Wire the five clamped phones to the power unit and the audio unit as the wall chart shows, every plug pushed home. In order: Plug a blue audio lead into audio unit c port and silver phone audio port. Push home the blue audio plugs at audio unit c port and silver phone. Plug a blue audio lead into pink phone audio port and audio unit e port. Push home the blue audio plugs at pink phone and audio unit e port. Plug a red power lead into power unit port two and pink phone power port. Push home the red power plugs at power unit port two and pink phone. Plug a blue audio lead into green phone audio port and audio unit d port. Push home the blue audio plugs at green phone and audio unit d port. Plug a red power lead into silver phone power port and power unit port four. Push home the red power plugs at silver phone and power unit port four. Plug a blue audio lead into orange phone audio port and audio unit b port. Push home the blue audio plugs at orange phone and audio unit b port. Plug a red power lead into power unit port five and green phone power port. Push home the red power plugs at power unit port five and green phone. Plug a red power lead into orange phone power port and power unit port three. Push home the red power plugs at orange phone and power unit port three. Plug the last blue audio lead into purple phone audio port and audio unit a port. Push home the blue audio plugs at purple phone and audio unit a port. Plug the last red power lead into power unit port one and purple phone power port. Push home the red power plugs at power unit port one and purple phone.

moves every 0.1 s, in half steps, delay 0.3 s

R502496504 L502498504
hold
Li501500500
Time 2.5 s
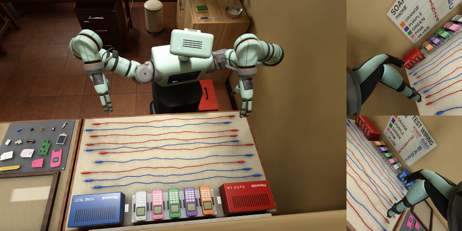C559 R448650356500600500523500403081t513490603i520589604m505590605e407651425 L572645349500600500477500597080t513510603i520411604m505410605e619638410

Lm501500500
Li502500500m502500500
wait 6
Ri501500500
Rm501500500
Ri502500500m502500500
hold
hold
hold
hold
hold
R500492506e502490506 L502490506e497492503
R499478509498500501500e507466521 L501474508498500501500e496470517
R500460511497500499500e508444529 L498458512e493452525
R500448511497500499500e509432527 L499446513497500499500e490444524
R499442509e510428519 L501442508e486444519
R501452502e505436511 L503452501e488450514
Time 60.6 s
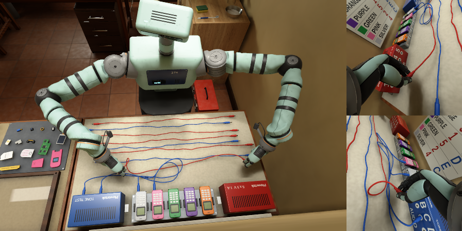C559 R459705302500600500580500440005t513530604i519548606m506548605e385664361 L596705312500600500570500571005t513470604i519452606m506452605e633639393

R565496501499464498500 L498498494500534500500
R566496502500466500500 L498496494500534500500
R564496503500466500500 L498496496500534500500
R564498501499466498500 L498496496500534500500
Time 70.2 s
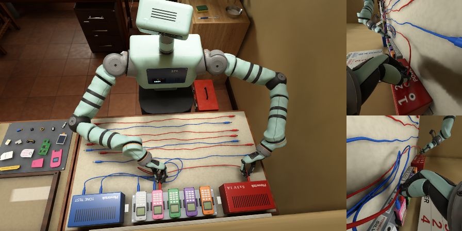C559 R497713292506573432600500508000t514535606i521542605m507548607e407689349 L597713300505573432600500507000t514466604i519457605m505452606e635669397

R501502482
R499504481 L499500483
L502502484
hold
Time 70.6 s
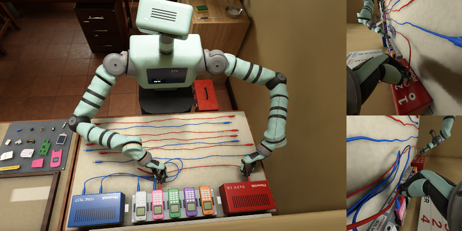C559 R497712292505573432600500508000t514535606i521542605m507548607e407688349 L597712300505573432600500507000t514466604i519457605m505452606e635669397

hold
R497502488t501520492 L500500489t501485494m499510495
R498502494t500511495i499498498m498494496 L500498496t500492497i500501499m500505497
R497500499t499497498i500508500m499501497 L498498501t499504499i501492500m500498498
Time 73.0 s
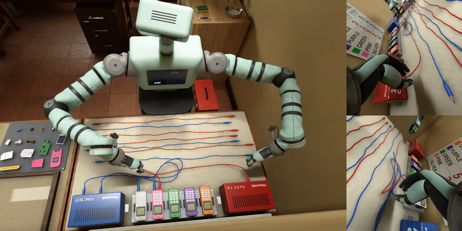C559 R468702304499600495594499465018t512524605i520554605m505555605e389665356 L601702312501600495588501548018t513476605i520445605m505446605e635653395

R452498514502534499500 L507496517500466500500
R452496516502534499500 L505496517498466501500
R452496514500534500500 L506496515498466501500
R453496513500534500500 L507496517500466500500
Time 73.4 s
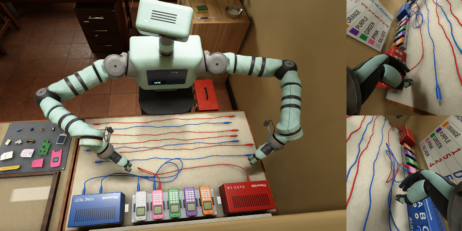C559 R457702307500600497581499442018t512524605i520554605m505555605e381660366 L603702315501600498572501570018t513476605i520445605m505446605e636648401

R453498513500534500500 L507498517500466500500
R453498513500534500500 L506496515500466500500
R454496515500534500500 L506496515501466502500
R452496516500536500500 L507496517501466502500
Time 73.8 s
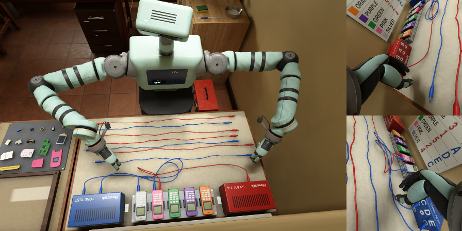C559 R447702309499600497563498422018t512524605i520554605m505555605e376653376 L605701318502600497551501586018t513476605i520445605m505446605e636642407

R452498514502536499500 L507496517500466500500
R453498513502534499500 L506496515501464502500
R453498513502534499500 L506498515501464502500
R453502513502534499500 L506504515501466502500
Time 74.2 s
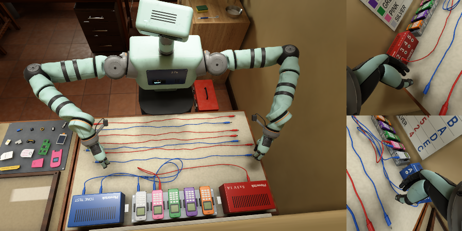C559 R436701312499600498539498408018t512524605i520554605m505555605e373645384 L606701321502600498526501596018t513476605i520445605m505446605e635637411

R456510514502532499500 L506510515501468502500
R468524511502524499500 L505524513503476501500
R481534506503514501500 L503534507503484501500
R491524504501506502500 L502522504
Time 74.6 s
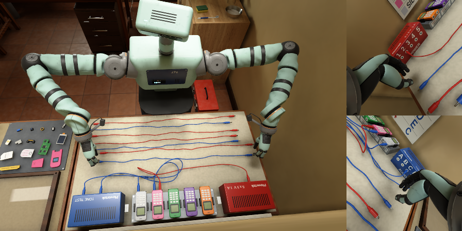C559 R426703315500600500514499401018t512524605i520554605m505555605e373639391 L608703324500600499500501600018t513476605i520445605m505446605e635636413

L499506503
hold
hold
hold
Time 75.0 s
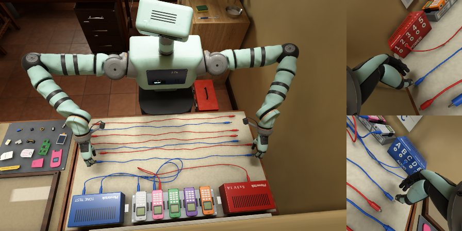C559 R423708316500600500508500400018t512524605i520554605m505555605e373640391 L608708325500600500493500600018t513476605i520445605m505446605e635638412

hold
R500498500 L502498499
R502498499
hold
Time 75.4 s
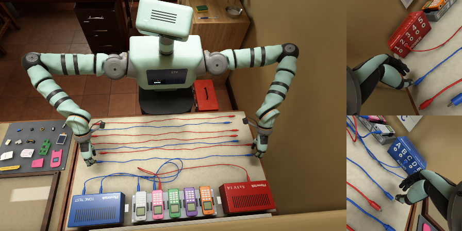C559 R423708316500600500508500400018t512524605i520554605m505555605e373640391 L608708325500600500493500600018t513476605i520445605m505446605e635638412

hold
R499496503
hold
R501508502499502498500 L501508502
R501528502499504498500 L501528502
R499544503500504500500 L499544503
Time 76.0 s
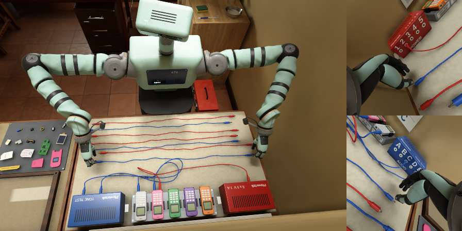C559 R424708316500600500508500400018t512524605i520554605m505555605e373641390 L608708325500600500493500600018t513476605i520445605m505446605e635638412

R501550502500504500500 L499550503498502501500
R501544502 L499544503
R499532503 L500532504
R499518503 L502518504
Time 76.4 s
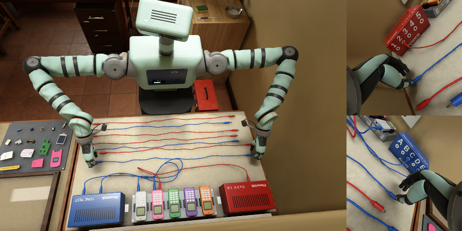C559 R424716316500600500505500400018t512524605i520554605m505555605e372647388 L608716325500600500493500600018t513476605i520445605m505446605e636643410

R501506502498500501500 L501506502
hold
hold
Rt501499500 Lt500501500
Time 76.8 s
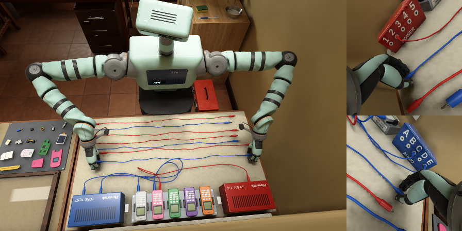C559 R424722316501600500504500400018t512524605i520554605m505555605e372650387 L608722325500600500494500600018t513476605i520445605m505446605e637645409

Rt501505500i500496500m500495500 Lt500496500i500506500m500505500
R498498501 L500500500
Ri500495500m500495500 Lt500495500i500506500m500505500
Rt500506500i500495500m500495500 Lt500495500i499507499m500505500
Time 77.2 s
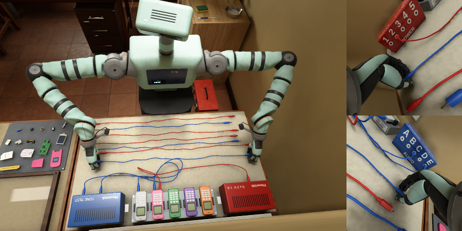C559 R424722316500600500504500400017t512524604i520554605m505554605e372651387 L608722325500600500494500600017t513476604i520446606m505447605e637646409

Rt500506500i500495500m500495500 Lt500497500i499507499m500505500
Rt500504500i500495500m500497500 Lt500501500i500507500m500500499
Rt500506498i500498499m500498499 L501500502t501494498i499503499m500503498
Rt501512496i499496498m500496498 Lt501487495i499505497m499505497
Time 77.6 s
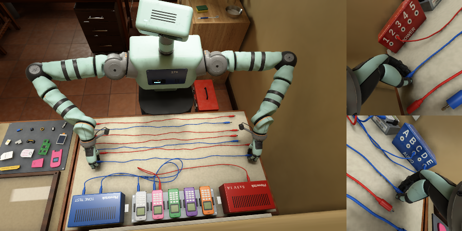C559 R424722316500600500504500400008t513528605i520548606m505548606e372650387 L608722325500600499494501600007t513471605i520452606m505452606e637646409

Rt502518493i499494497m499493496 Lt502481493i498507496m499507497
Rt502519493i498493497
Ri498492497m499492496 Lt502484494m500507497
Ri498491497
